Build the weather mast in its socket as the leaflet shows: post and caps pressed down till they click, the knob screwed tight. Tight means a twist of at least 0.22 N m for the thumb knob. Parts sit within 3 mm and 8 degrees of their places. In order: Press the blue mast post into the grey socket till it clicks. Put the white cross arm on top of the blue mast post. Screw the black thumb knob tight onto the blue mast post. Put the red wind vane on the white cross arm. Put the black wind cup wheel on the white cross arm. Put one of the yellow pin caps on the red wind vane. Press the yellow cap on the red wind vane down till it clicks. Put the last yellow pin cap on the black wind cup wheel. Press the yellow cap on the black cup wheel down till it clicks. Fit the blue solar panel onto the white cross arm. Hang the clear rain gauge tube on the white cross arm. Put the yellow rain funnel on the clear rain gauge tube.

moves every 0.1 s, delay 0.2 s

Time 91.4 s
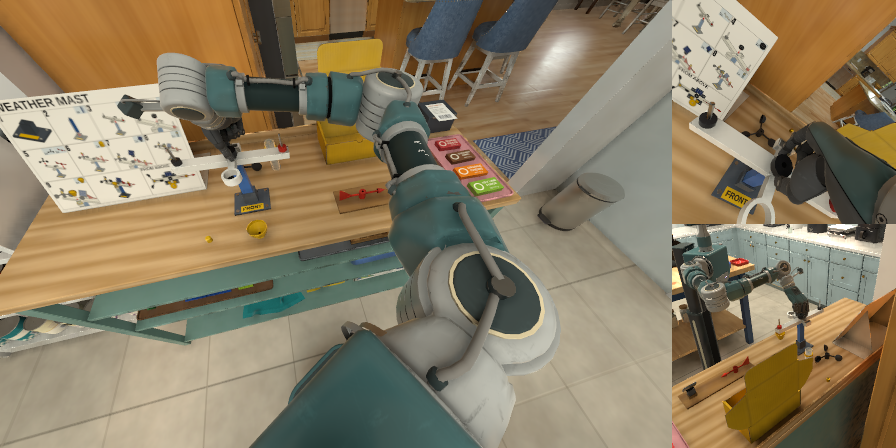C556 R431589368497600501477498597012t510529624i519568626m507545563r490543556l478541551e522550349 E456556

Rt500499500i500501500
Rt501499500i500501500
Rt501498500i500501500
R500497499t501498500i500501500
R500489499t503490500i499507500m500499503r500499502l500499501
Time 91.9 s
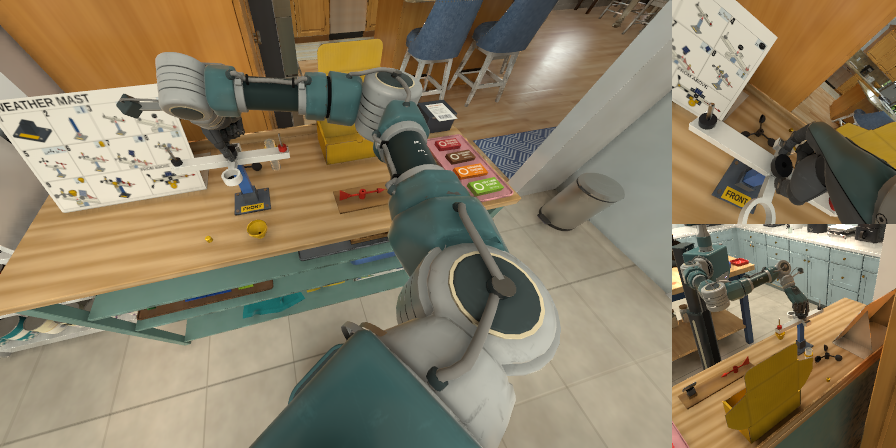C556 R431588368497600501478498597016t509527624i519571626m507545563r490543556l478541551e521550349 E456556

R501482498t503494500i497506499m500499506r500497503l500499503
R503482498t504494500m500500506r500497504
R507487499t503499501i498500500m500500506r500499506l501499505
R517491503500499500500i498498500m499500505
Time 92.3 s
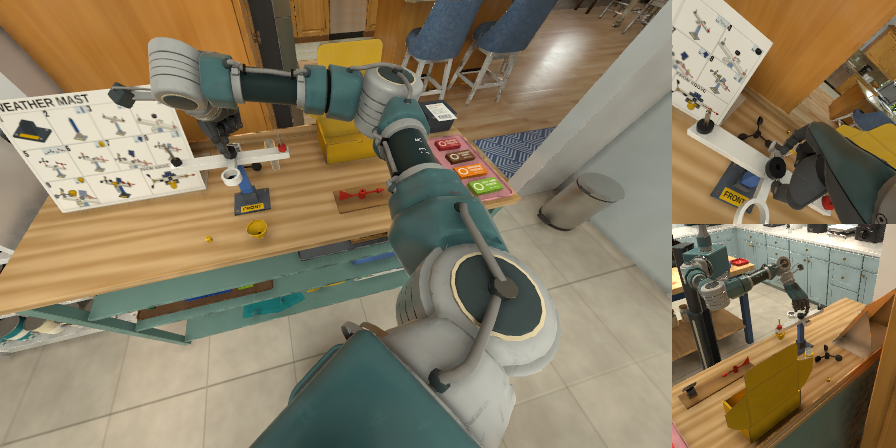C556 R431583368497600502478498598026t513519624i517577625m507544568r490540559l478540553e521548349 E456556

R529495506m499500504r500499503l500500503
R542498508r500500502l500500502
R550501508500499500500r500500502l500500502e550502496
R553503507m500500501e556500492
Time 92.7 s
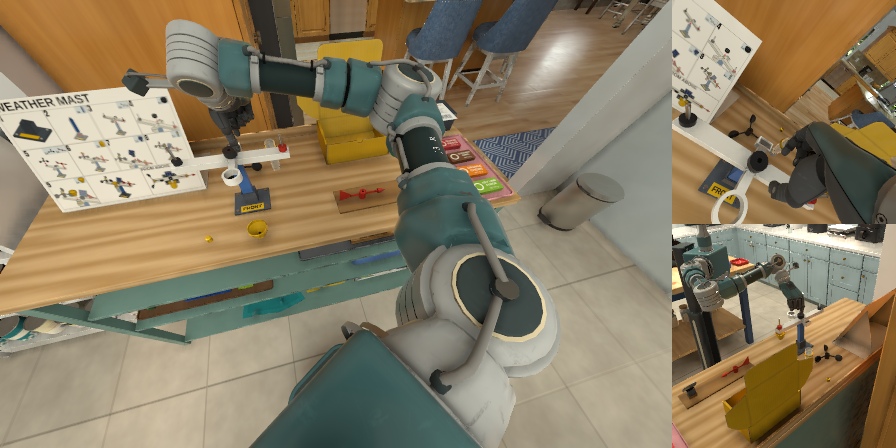C556 R443580371497600502477498597025t514519625i515575625m506544573r490540564l478540558e533548349 E456556

R554506505
R554508503r500500501
R554511502499500500500
R554513501
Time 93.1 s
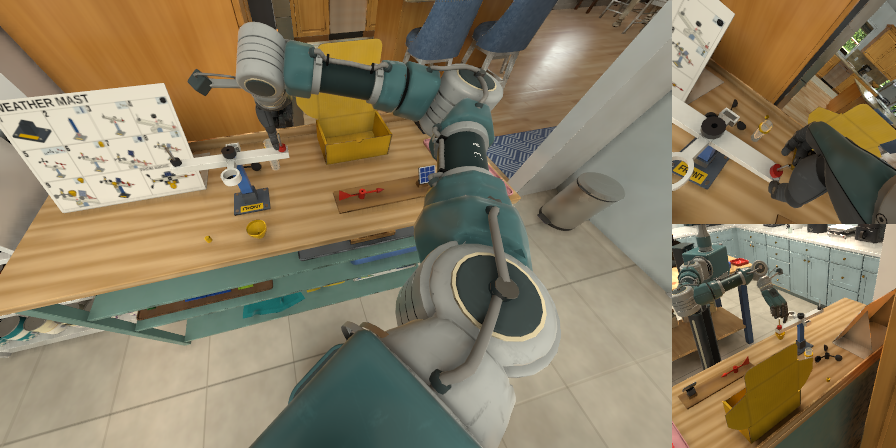C556 R466583374497600502476497597025t514519625i515575625m506544574r490540566l478540559e556549344 E456556

R554515499
R552518497500499500500
R551522495
R549526493
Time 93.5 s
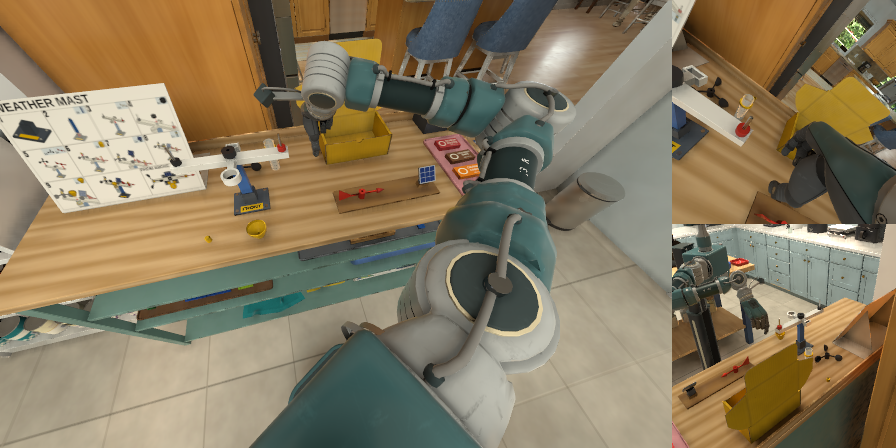C556 R489589375497600502476498597025t514519625i515575625m506544574r490540566l478540559e578550332 E456556

R546529492500500501500
R541533491
R536536490
R525536491e514497480
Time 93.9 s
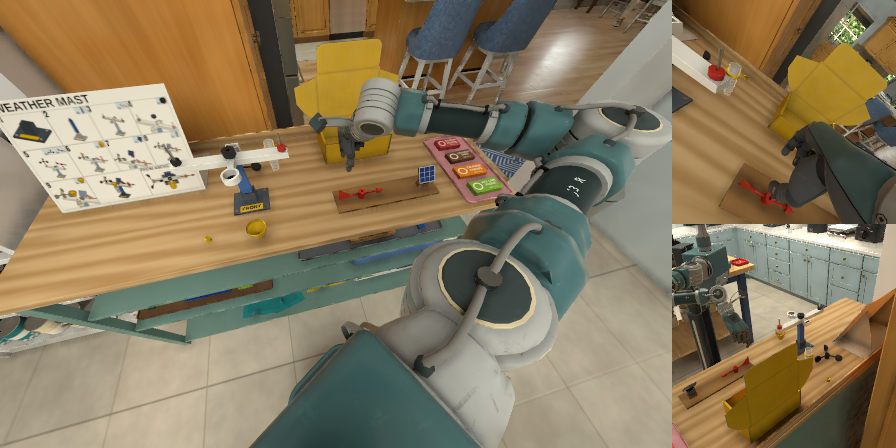C556 R509602373496600502475497597025t514519625i515575625m506544574r490540566l478540559e594547316 E456556

R516533494
R507526497
R503520498
R500510499
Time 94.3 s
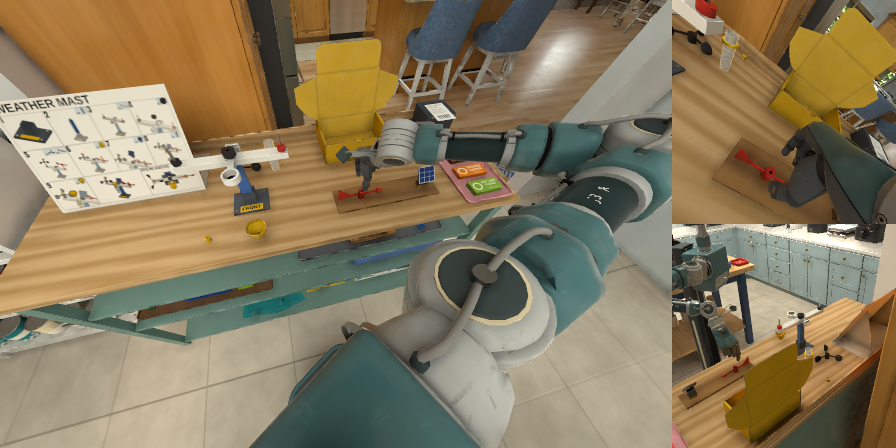C556 R517616370496600502475498597025t514519625i515575625m506544574r490540566l478540559e598546311 E456556

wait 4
R499499499
hold
hold
hold
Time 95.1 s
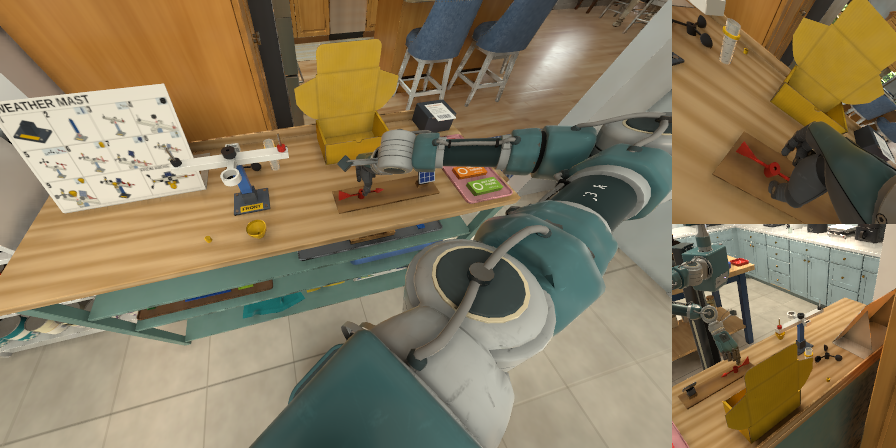C556 R517619370496600502475498597025t514519625i515575625m506544574r490540566l478540559e598546311 E456556

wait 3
R501506503500499499500
R503512507
R502517506500499499500
R501518503t501504500i500498500
R500516500t501506500i500495500
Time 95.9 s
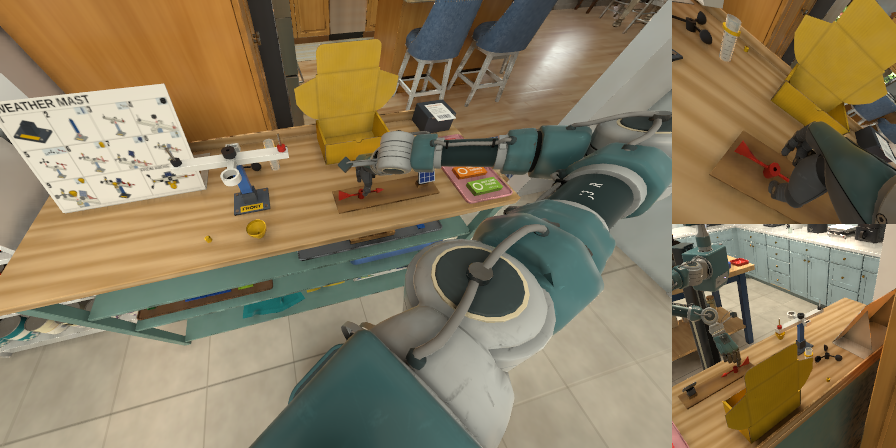C556 R518622373497600501474498597025t514519625i515575625m506544574r490540566l478540559e597547313 E456556

R500512499
R500506499t500505500i500495500
Rt500505500i500495500
Rt500505500i500495500
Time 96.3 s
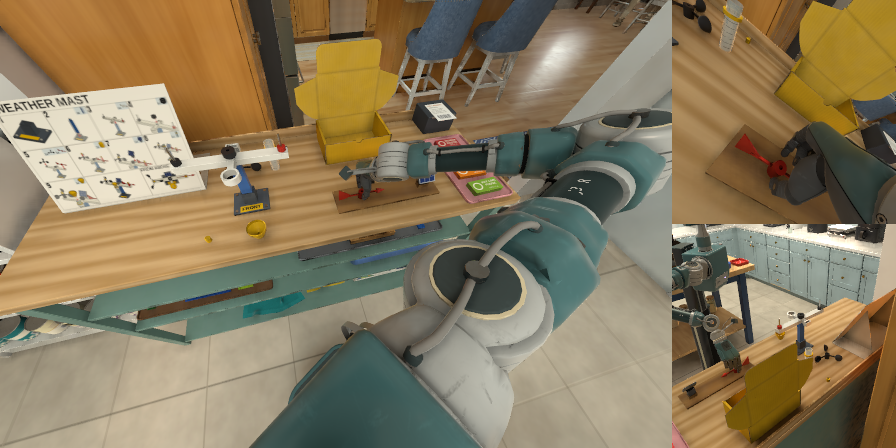C556 R518629373498600501473498596018t515524625i515571625m506544574r490540566l478540559e595547315 E456556

Rt500505500i500495500
Rt500500499i500495500
Ri500495500
Ri500495500
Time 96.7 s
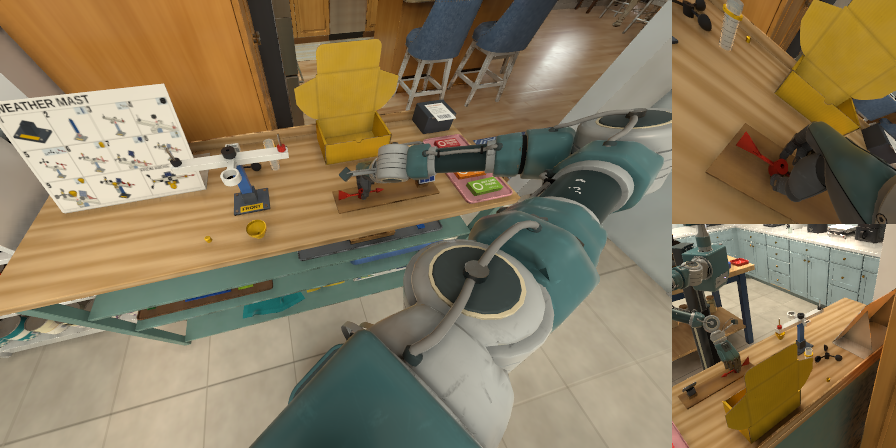C556 R518629373498600501473498596011t515528625i515565625m506544574r490540566l478540559e595547315 E456556

Ri500495500
Rt500502500i500498499
Rt501507499i501495498m500500498r500500498l501500499
Rt501508498m500500497r500500497l501500497
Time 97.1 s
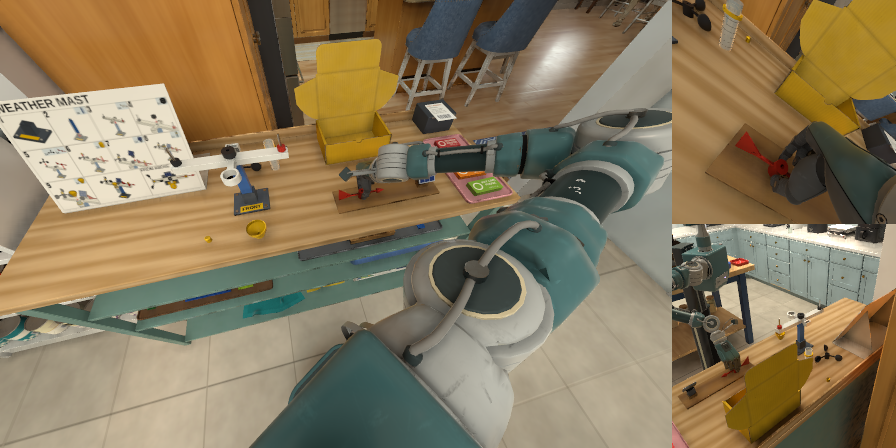C556 R518629373498600501473498596011t515526624i515561626m506544574r490540566l478540559e595547315 E456556

Ri501495498r500500497
R499498499t500507499i500494499m500500497r500500497
R499489498m500500497r500500497l500500498
R499477498m500500497r500500497l500500498
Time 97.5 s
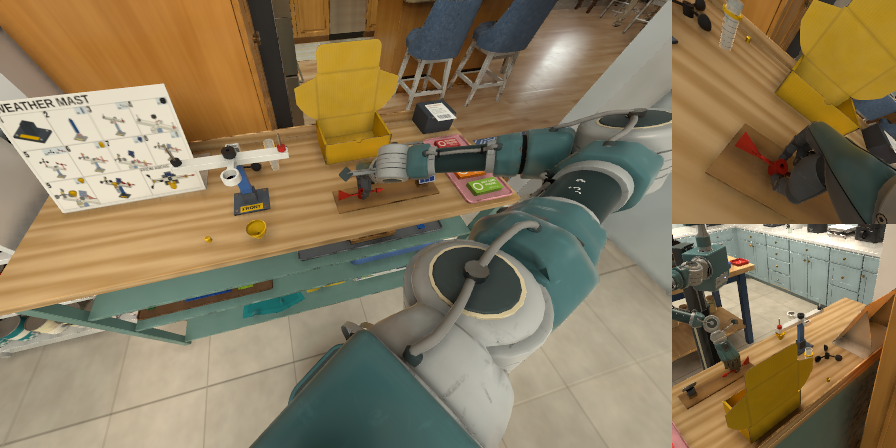C556 R518629373498600501473498596009t515528624i516561625m506544571r490540563l479540556e595547315 E456556

R497464498
R492457498i501494498m500500497r500501498l500501498
R483454497t501505499i501495498
R475455498
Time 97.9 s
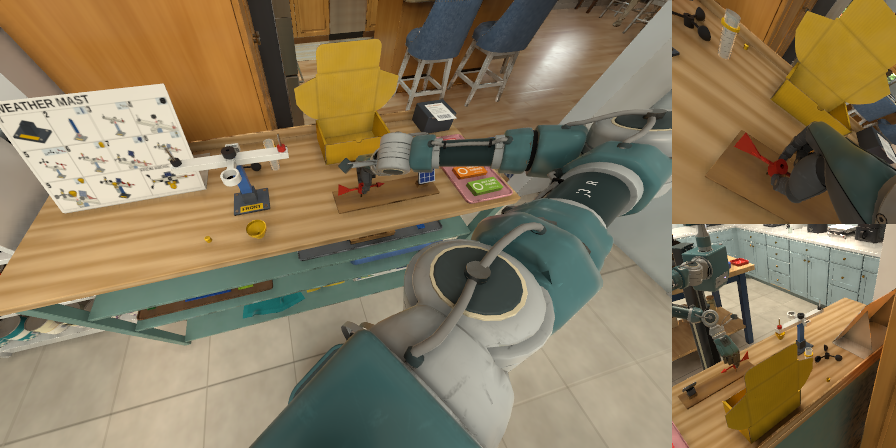C556 R517618373498600502474498596009t515528624i515561626m506544568r490540560l479540554e597546312 E456556

R467458498501500499500r499501500
R463460499l500500501
R461462500
R460464501501500500500i500496499m500500501
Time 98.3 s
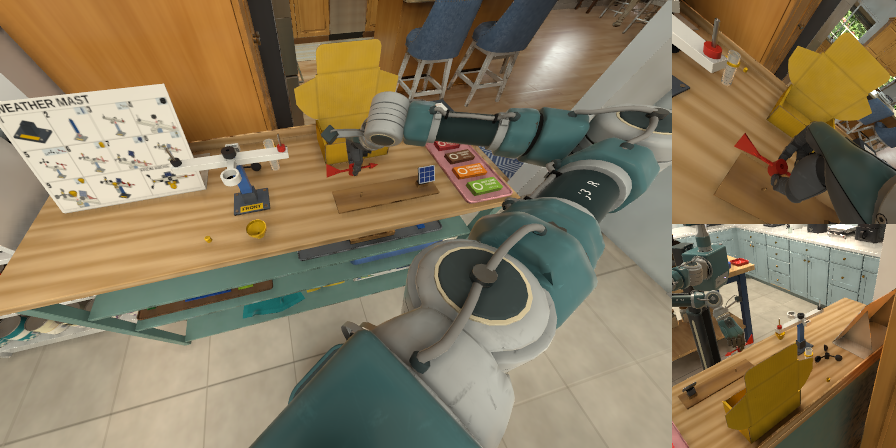C556 R506599373498600503474497597009t515528624i516561625m506544566r490541559l479541553e591548321 E456556

R459465501
R458465502501501500500
R458467503
R458469504502500500500
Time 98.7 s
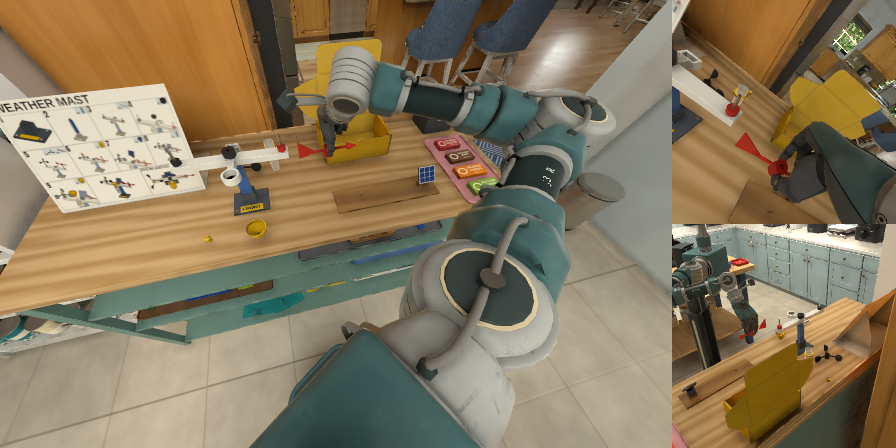C556 R488584373498600503475496597009t515528624i515561625m506544567r490541559l478541554e575550335 E456556

R460474505502500500500
R464480506502501500500
R470490505
R476498504501501500500
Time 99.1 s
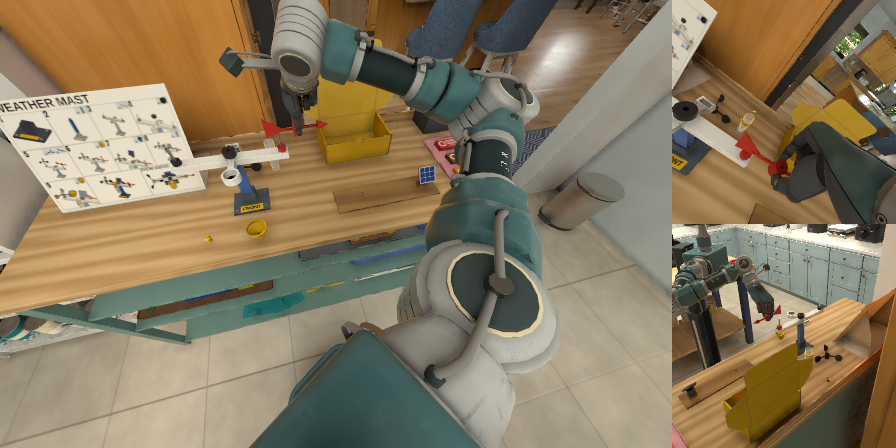C556 R471572376498600505476495597009t515528624i515561625m506544567r490541559l478541554e556549344 E456556

R486506502
R494510500501500500500
R499507499
hold
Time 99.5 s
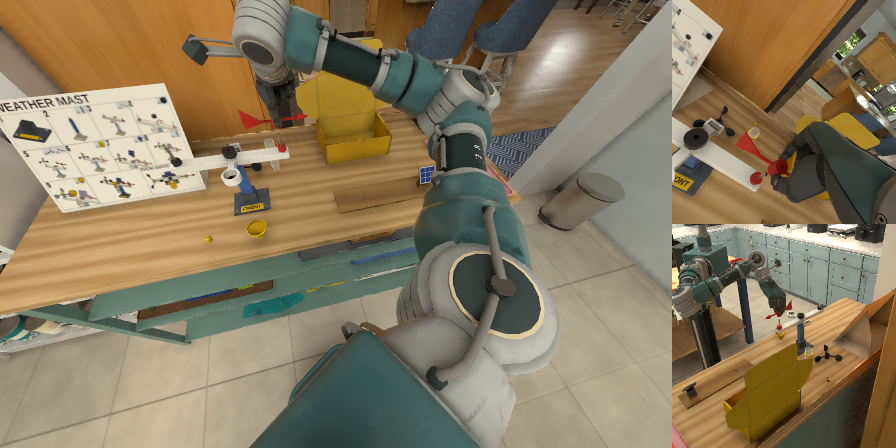C556 R462572378498600506477494597009t515528624i515561625m506544567r490541559l478541554e550549346 E456556

hold
hold
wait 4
R500500497499501500500
R501500496497502500500
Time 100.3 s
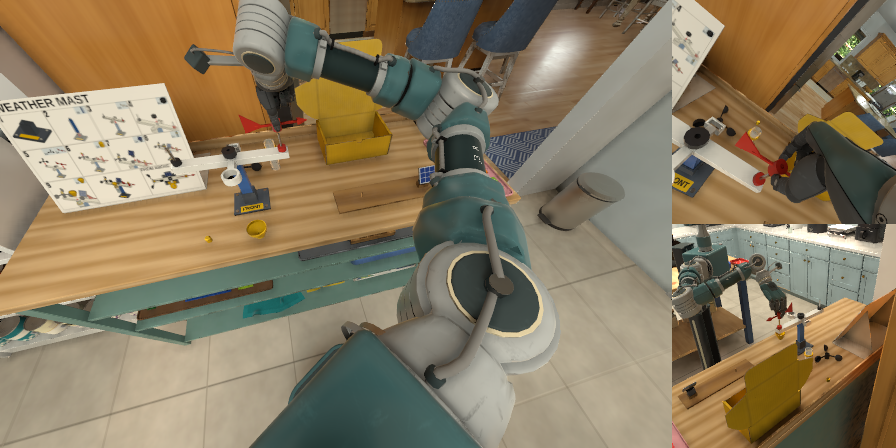C556 R462573378498600506477494597009t515528624i515561625m506544567r490541559l478541554e550550346 E456556

R501501496497502500500
R500502497
R500504497
R500504498
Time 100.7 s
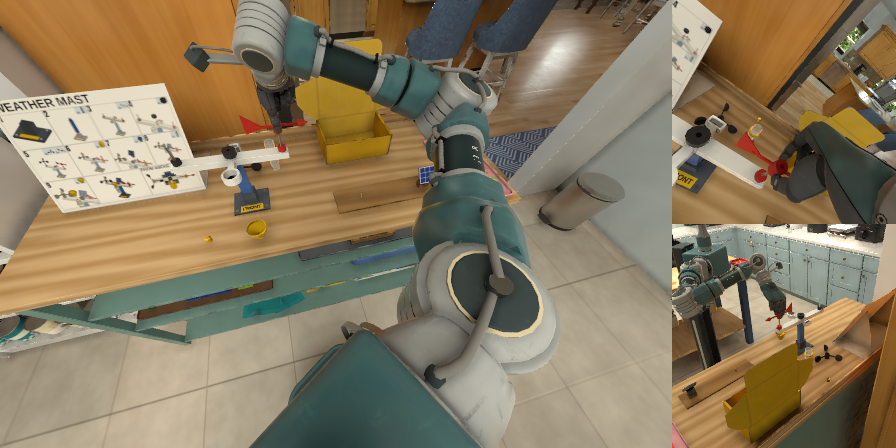C556 R463574377498600503479497598009t515528624i515561625m506544567r490541559l478541554e549550347 E456556

R500504499
R500505499
R500505498
R500505498
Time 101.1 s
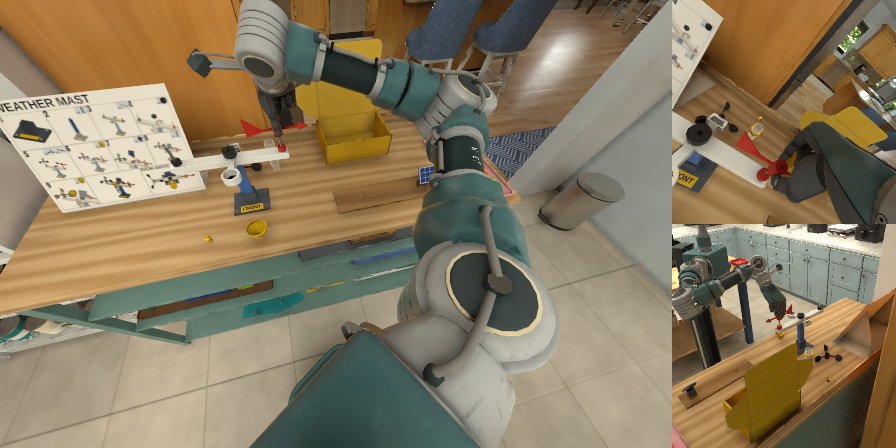C556 R462576377498600503479497598009t515528624i515561625m506544567r490541559l478541554e550551346 E456556

R500504498
R500504498
R500504498
R500505498
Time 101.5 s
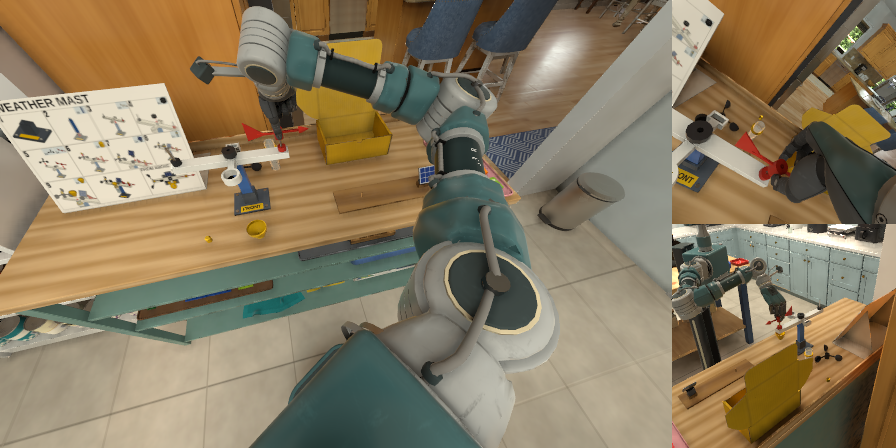C556 R462579377498600503479497598009t515528624i515561625m506544567r490541559l478541554e550551346 E456556

R500505499
R500505499
R500504498
R500504498
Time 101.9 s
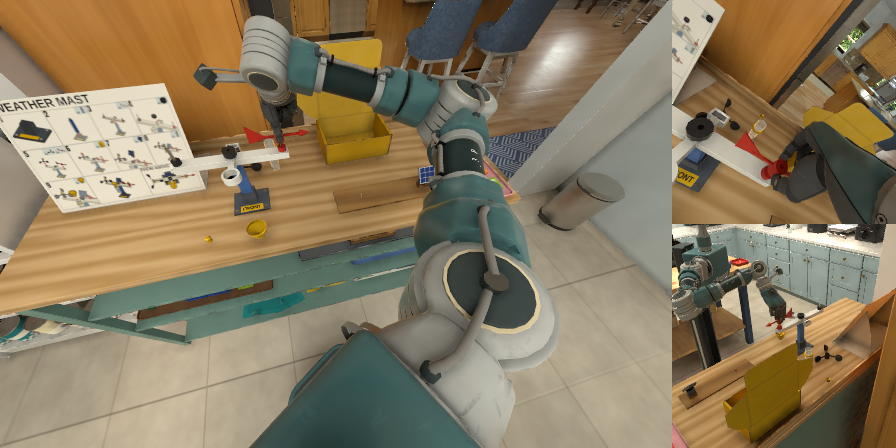C556 R463581377498600503479497598009t515528624i515561625m506544567r490541559l478541554e551552346 E456556

R500504498
R500504498
R500504498
R500505499
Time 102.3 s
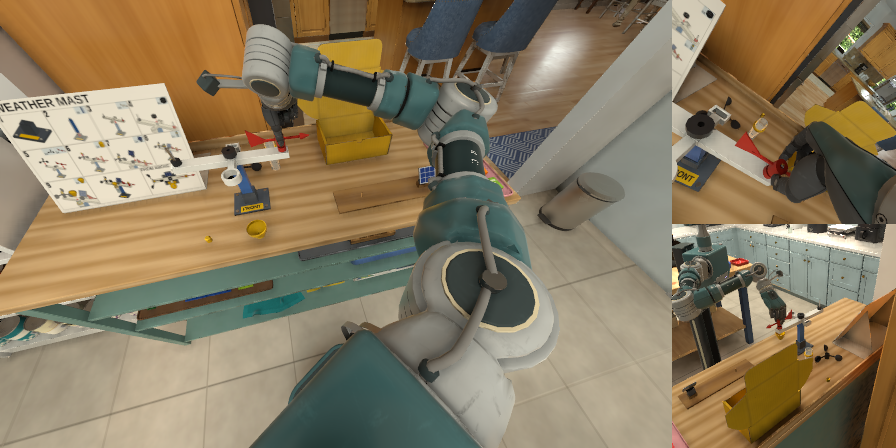C556 R463583377498600503479497598009t515528624i515561625m506544567r490541559l478541554e551553346 E456556

hold
R500501498e505486500
R500499498t500507498i501494498m500500499
R500499499r500501499l501500499
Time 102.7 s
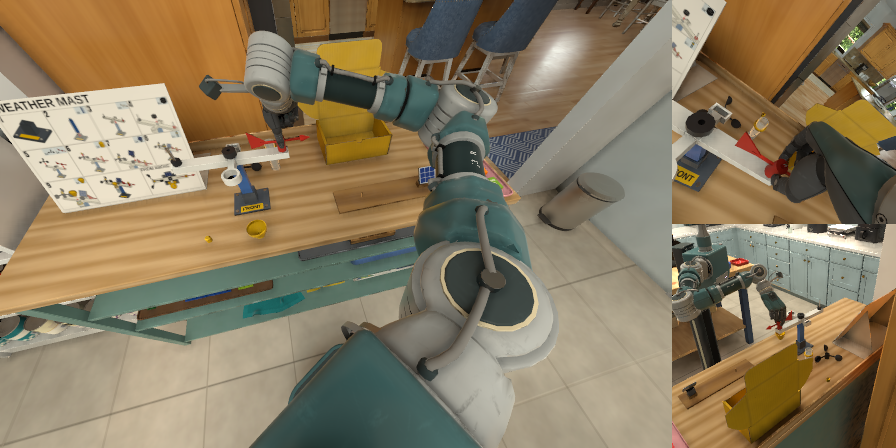C556 R462585377498600503479497598009t515528624i515561625m506544567r490541559l478541554e552551346 E456556

Rt500508498i501493498m500500498
hold
hold
hold
R500499498t501504499i501496499
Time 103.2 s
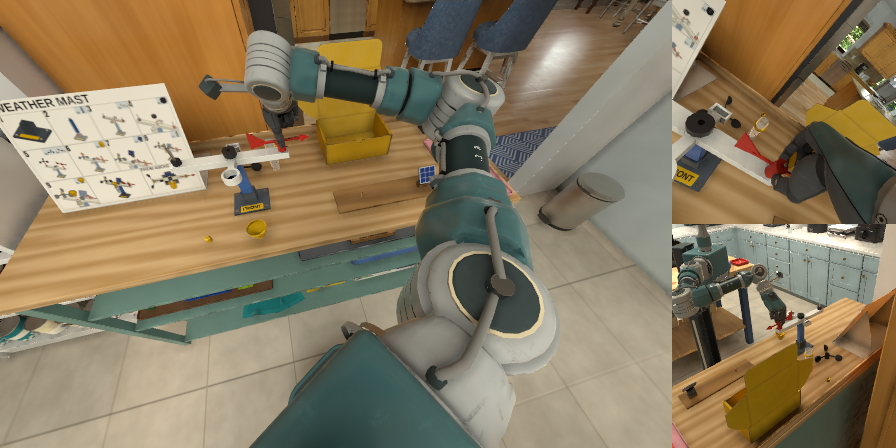C556 R462584377498600503479497598008t515529624i515561625m506544565r490542559l479541553e552550346 E456556

R500498498t500501500i500499500
Rt500499500i500501500
R499497498t500498500i500501500
R500488498t500498500i500502500
R500477498t500498500i500503500
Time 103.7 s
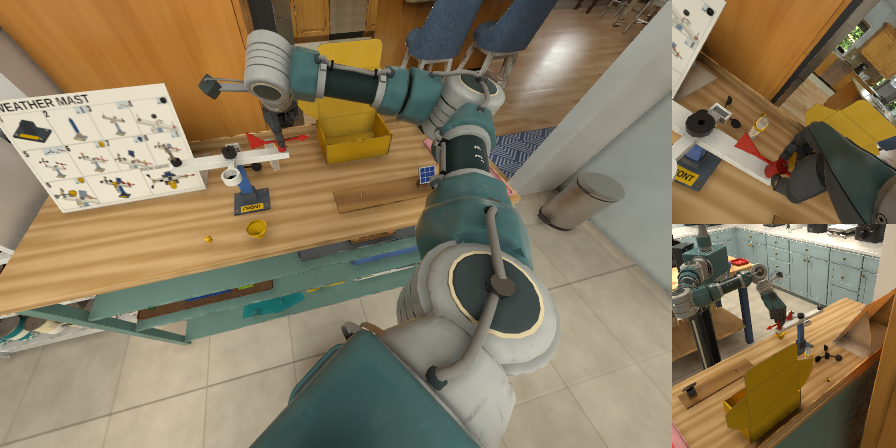C556 R462584377498600503479497598011t515527624i516562626m506544565r490542559l479541553e552550346 E456556

R500469497t500493500i499509500m500500502r500500502l500500502
R500466497t500495500m500498504r500500503l500500503
R500469498m500497505r500501503
R500476499i500502500m500498504r500500502
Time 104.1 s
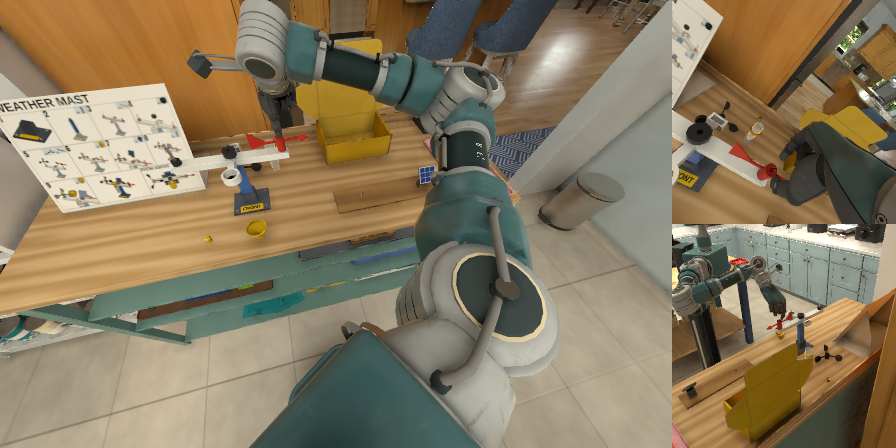C556 R463572376498600503479497598020t514522624i515570626m506543567r490542560l478541555e550546346 E456556

R500487498m500500502r500500502l500500502
R500495498m500500502r500500502
Rm500501502r500500502
Rl500500501
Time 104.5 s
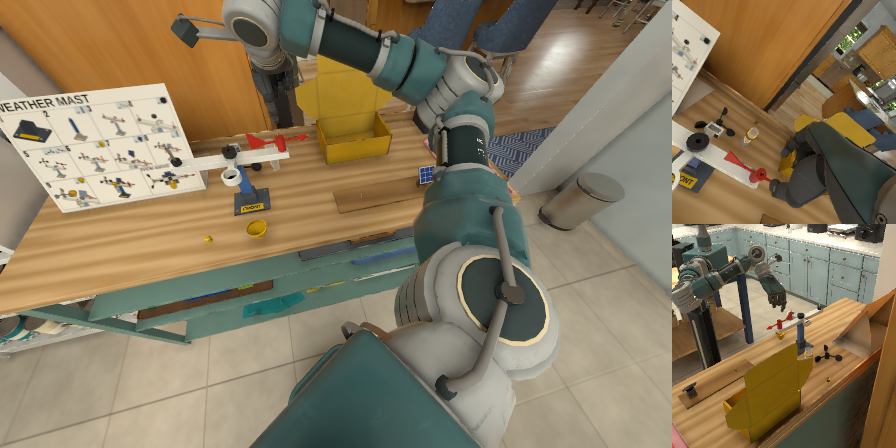C556 R463566376498600503479497598021t514521624i515572626m506542571r490542564l478541557e549544347 E456556

Rr500499501l500499501
Rm500501501
Rm500501502r500499501l501499501
R500500498
Rr500499501
hold
R500499498l500500501
hold
B501497500
B504489500
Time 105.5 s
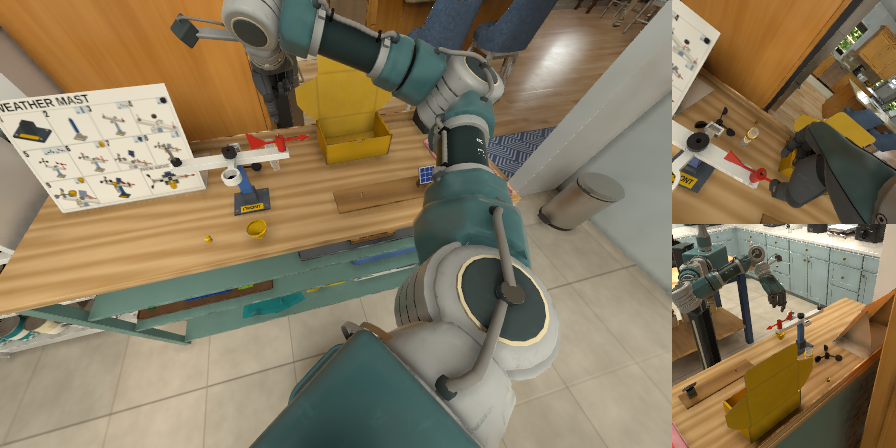C556 R463566376498600503479497598022t514521624i515572626m506543574r490540566l478539560e549544347 E456556

B508478500
B511468500
B513462500
B514460500
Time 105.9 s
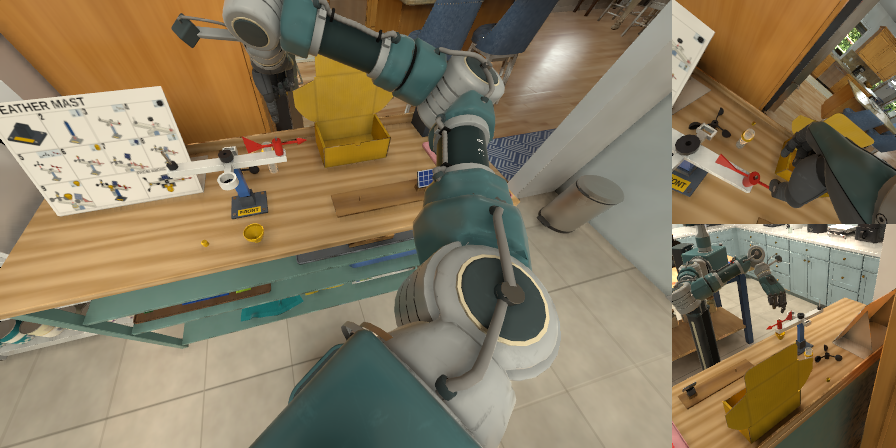C556 R463566377498600503479497598022t514521624i515572626m506543574r490540566l478539560e550545348 E457556

B513463500
B511470500
B507481500
B503492500
